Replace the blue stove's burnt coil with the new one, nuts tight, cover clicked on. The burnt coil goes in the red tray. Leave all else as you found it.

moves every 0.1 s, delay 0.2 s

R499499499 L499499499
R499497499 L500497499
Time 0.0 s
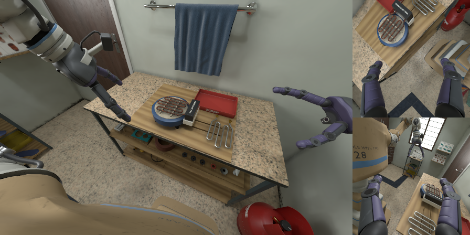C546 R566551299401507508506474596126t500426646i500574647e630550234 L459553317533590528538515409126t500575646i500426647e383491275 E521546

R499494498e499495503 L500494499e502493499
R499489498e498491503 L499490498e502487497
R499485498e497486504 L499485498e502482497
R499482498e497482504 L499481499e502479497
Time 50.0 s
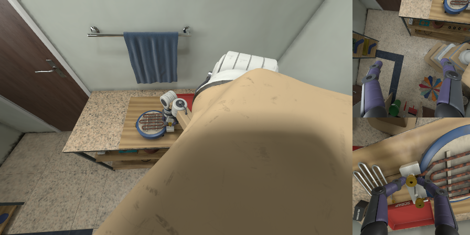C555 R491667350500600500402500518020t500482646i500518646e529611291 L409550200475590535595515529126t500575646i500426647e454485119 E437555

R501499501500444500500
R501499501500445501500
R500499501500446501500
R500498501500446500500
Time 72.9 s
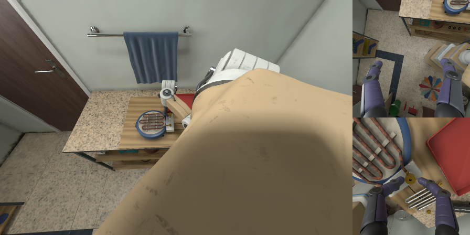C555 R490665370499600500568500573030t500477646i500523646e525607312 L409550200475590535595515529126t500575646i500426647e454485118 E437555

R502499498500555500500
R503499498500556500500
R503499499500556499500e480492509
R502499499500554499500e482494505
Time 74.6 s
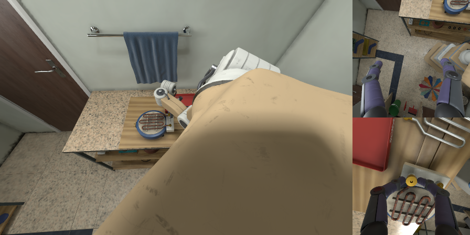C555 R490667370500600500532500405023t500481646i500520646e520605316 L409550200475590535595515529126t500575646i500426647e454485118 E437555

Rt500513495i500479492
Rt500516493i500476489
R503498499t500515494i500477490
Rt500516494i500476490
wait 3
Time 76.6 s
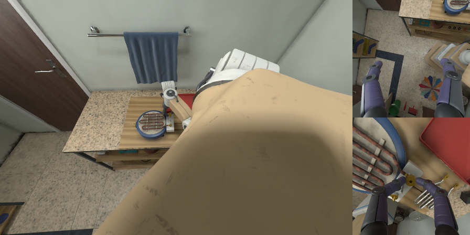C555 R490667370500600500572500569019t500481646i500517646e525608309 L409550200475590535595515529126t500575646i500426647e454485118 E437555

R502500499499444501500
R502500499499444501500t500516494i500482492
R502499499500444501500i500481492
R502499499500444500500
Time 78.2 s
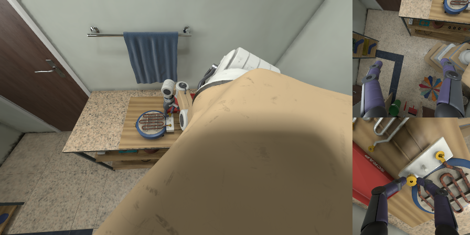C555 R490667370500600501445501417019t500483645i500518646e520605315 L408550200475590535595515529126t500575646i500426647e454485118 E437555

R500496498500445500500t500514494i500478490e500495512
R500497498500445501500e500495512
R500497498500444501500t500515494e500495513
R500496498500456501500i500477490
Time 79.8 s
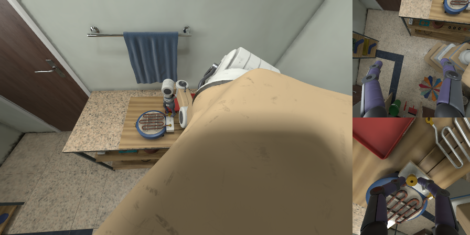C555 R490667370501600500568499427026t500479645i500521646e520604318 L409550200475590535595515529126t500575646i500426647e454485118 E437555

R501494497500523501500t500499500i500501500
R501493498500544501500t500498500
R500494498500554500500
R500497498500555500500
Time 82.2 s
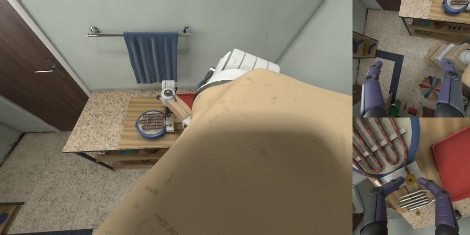C555 R490665370500600500552500586029t500477645i500523646e525608311 L409550200475590535595515529126t500575646i500426647e454485118 E437555

R503499498500556499500
R503499498500555500500
R503499499500555500500e478492510
R502499498500555499500e480493507
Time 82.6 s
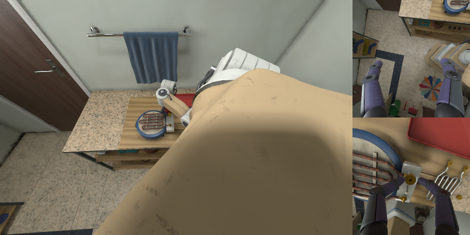C555 R490665370500600500598500519029t500477645i500523646e524606316 L409550200475590535595515529126t500575646i500426647e454485118 E437555

R502499498500555499500e482494506
R502499498500555500500e482495504
R503502498500557500500e479494502
R503504498500551500500e476494501
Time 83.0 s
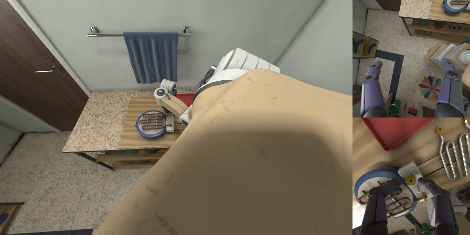C555 R490665370500600500580500440029t500477645i500523646e523605317 L409550200475590535595515529126t500575646i500426647e454485118 E437555

R502502498500532500500e478494502
hold
hold
R503499499
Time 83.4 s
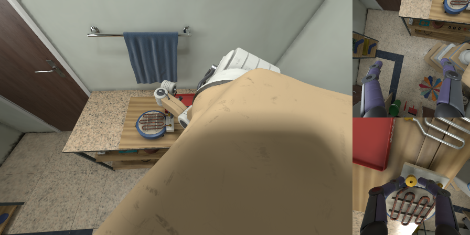C555 R490667370500600499532499405029t500477645i500523646e521605316 L409550200475590535595515529126t500575646i500426647e454485118 E437555

hold
R502499499500501500500t500504500i500495500
hold
hold
Rt500500499i500497499
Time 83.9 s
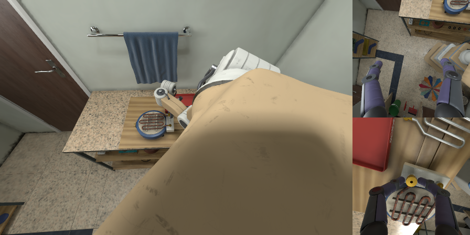C555 R490667370500600499532499405025t500479645i500521646e520605316 L409550200475590535595515529126t500575646i500426647e454485118 E437555

Rt500505498i500489496
Rt500511496i500481492
Rt500512496i500479491
Rt500513495i500479491
Ri500479491
hold
R503498498501496500500
R502499499501477500500
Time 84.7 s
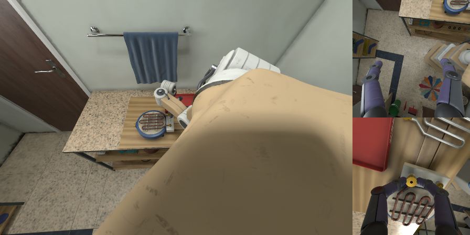C555 R490667370500600499532499405019t500483645i500518646e520605316 L409550200475590535595515529126t500575646i500426647e454485118 E437555

R501499499500457500500t500510496i500482493
R501499499500446500500t500508497i500484494
R501499498500444500500t500510496i500482493
R501499498500445501500t500512496i500480492
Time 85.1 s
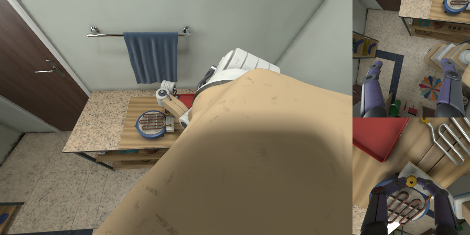C555 R490667370501600500569499428019t500483645i500518646e522606315 L409550200475590535595515529126t500575646i500426647e454485118 E437555

R502499498500446501500i500479491
R502499498500446501500t500513495
R502500498500445500500i500480492
R502500498500445500500
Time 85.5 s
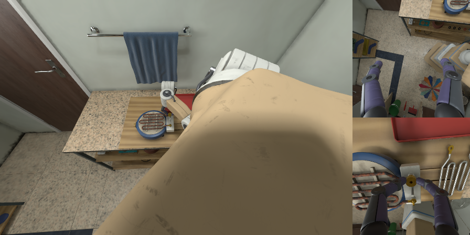C555 R490667370500600500600500503019t500482645i500517646e525607311 L409550200475590535595515529126t500575646i500426647e454485118 E437555

R502500498500445501500
R502500498500445501500
R502500498500446500500
R503500499499446500500
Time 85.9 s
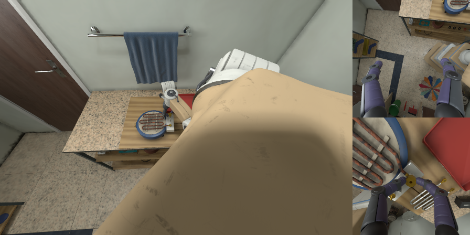C555 R490667370500600500564500577019t500482645i500517646e526608309 L409550199475590535595515529126t500575646i500426647e454485118 E437555

R503500499499445500500
R502500499500445501500
R502500499500445501500
R502499500499444500500
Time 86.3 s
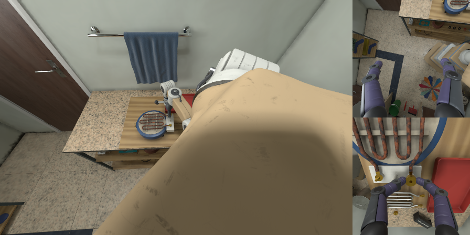C555 R490667370500600500488500599019t500481645i500517646e525608308 L409550200475590535595515529126t500575646i500426647e454485118 E437555

R502499500499445500500
R502499500500445501500
R502499500500445501500
R502499500500446500500
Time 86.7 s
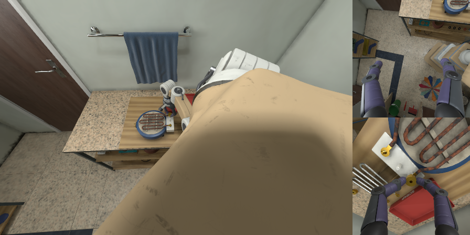C555 R490667370500600500418500557019t500482645i500517646e524608308 L409550200475590535595515529126t500575646i500426647e454485118 E437555

R502498501500445500500
R501498501499445501500
R501497501499445501500e493489529
R500497500500445501500
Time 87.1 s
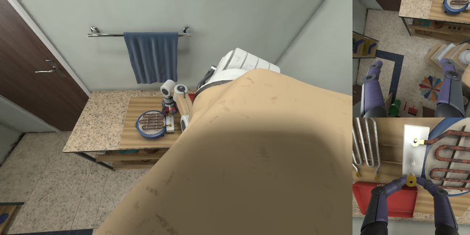C555 R490667370500600500403500478019t500482645i500517646e522607311 L409550200475590535595515529126t500575646i500426647e454485118 E437555

R500497500500445500500
R500496500500445500500e498492521
R500495500499445501500e497494514
R499495499499444501500e497495511
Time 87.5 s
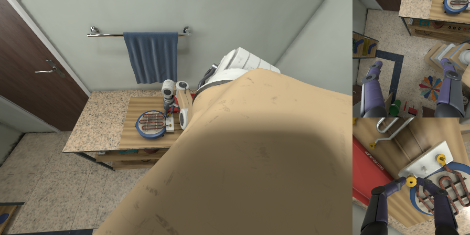C555 R490667370501600501451501413019t500482645i500518646e520605317 L408550200475590535595515529126t500575646i500426647e454485118 E437555

R499495499500450501500e499495511
R500495499500468501500e500496511
R500495498e500495512
Re500495512
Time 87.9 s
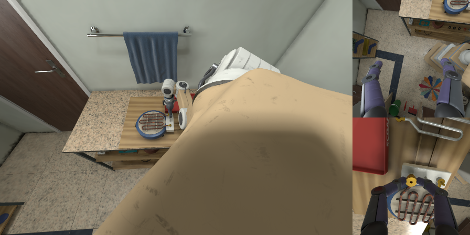C555 R490666370500600500525500403019t500482645i500518646e519605316 L408550200475590535595515529126t500575646i500426647e454485118 E437555

Rt500511496i500484494
Rt500513495i500481493
R500496498i500480492
R500494498t500511495i500483493
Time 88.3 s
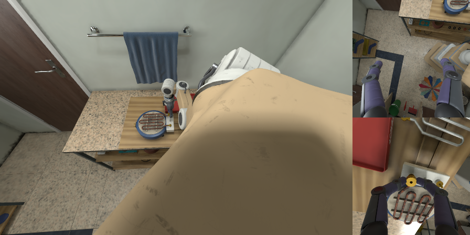C555 R490666370500600500529499404019t500482645i500518646e519605316 L408550200475590535595515529126t500575646i500426647e454485118 E437555

R500493498t500506498i500490497
R500491498t500505498i500492497
R500489498e494497506
R500487499501499500500
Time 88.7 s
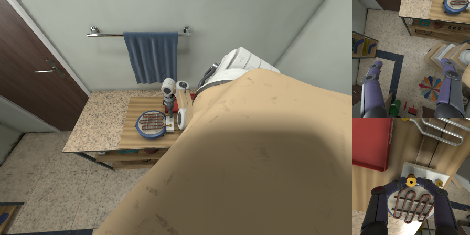C555 R490665370500600499529499404020t500482645i500518647e518605316 L408550200475590535595515529126t500575646i500426647e454485118 E437555

R500487499
R500491499
R501495498500500501500
hold
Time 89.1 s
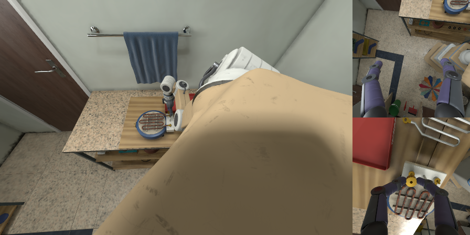C555 R490661370501600500529500404020t500482645i500518646e514605313 L409550200475590535595515529126t500575646i500426647e454485118 E437555

hold
R513496499500502500500
R527495498500506500500e506501501
R543495498500517501500
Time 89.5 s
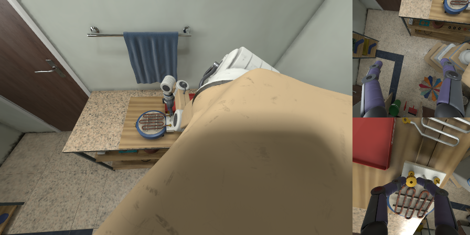C555 R491661370501600500528500404020t500482645i500518646e514605313 L409550200475590535595515529126t500575646i500426647e454485118 E437555

R555497498500529501500
R561498498500538500500t500506498i500491497
R562499498500543500500t500508497i500488496
R564499499501549500500t500509497i500486495
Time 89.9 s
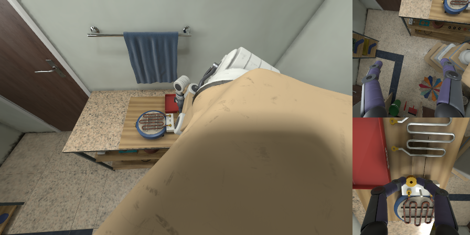C555 R510660369500600499497499400020t500482645i500518646e515606308 L409550200475590535595515529126t500575646i500426647e454485118 E437555

R562499499501550499500t500511496i500484494
R563499498500552499500t500512495i500482493
R562499498500552499500t500513495i500480492
R561501498500551499500
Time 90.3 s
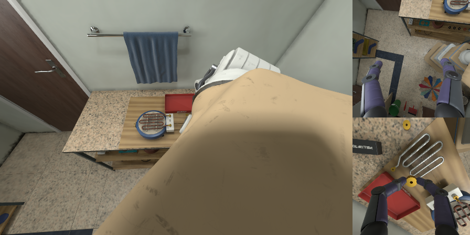C555 R537660368500600500431500428019t500482645i500518646e522608307 L408550200475590535595515529126t500575646i500426647e454485118 E437555

R557504498500547499500t500514495i500479492
R546511499500540499500
R533519499500532499500
R518522498500523499500
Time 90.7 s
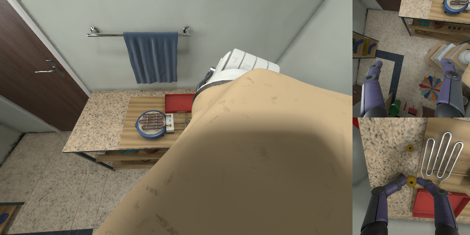C555 R562662368499600500400499494018t500483645i500518646e533609309 L408550200475590535595515529126t500575646i500426647e453485118 E437555

R509521498501518499500t500512495i500481492
R504518498501514500500t500511496i500483494
R502516498500512500500t500510496i500484494
R501515499500510500500
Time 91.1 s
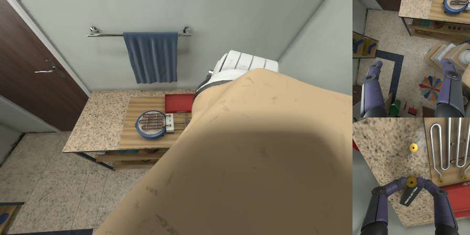C555 R568671368500600500404500527018t500483645i500518647e541609308 L408550200475590535595515529126t500575646i500426647e453485118 E437555

R502516499500510499500t500509496i500485494
R502515499500509500500
R501515499501509500500
R501515499501509500500t500511496i500483494
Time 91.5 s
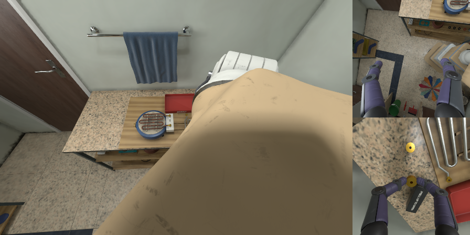C555 R568678368500600499410500543019t500483645i500518647e544609307 L408550200475590535595515529126t500575646i500426647e453485118 E437555

R501515499500509500500t500513495i500480492
R501514499500508500500t500514494i500479491
R501515499501508500500
R501515500501507500500t500514495i500480492
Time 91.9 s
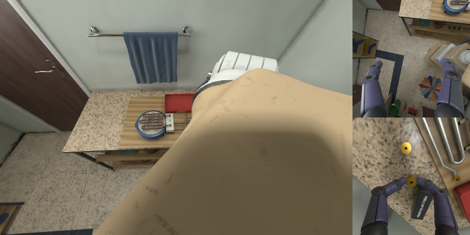C555 R568685368500600499416500554019t500483645i500518646e545608307 L408550200475590535595515529126t500575646i500426647e453485118 E437555

R502515500500506500500i500479492
R501515499500504500500
R501513499
R501507499t500511495i500483493
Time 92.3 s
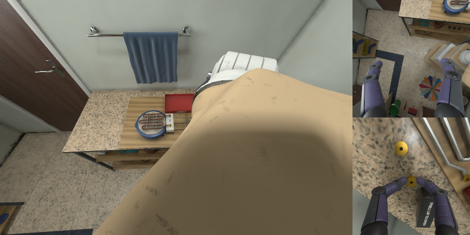C555 R568692368500600500422500563018t500483645i500518647e547608309 L408550200475590535595515529126t500575646i500426647e453485118 E437555

Rt500509497i500485495
Rt500508497i500487495
Rt500507497i500488496
R501502499t500506498i500491497
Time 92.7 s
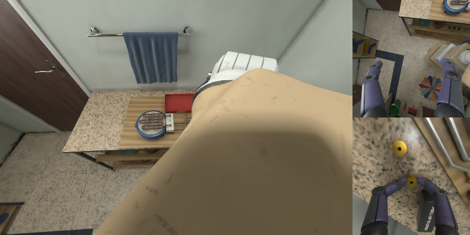C555 R568694368500600500422500563019t500483645i500518647e547607310 L408550200475590535595515529126t500575646i500426647e453485119 E437555

Rt500502499i500497499
Rt500499500i500501500
Rt500497500i500503500
Rt500495500i500505500
Rt500483500i500517499
Rt500473501i500526500
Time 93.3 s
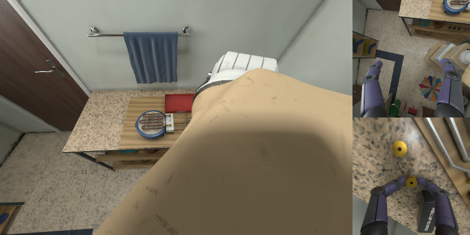C555 R568694368500600500422500563024t500480645i500521647e547607310 L408550200475590535595515529126t500575646i500426647e453485119 E437555

Rt500466501i500534500
Rt500463500i500537500
Rt500474500i500530499
hold
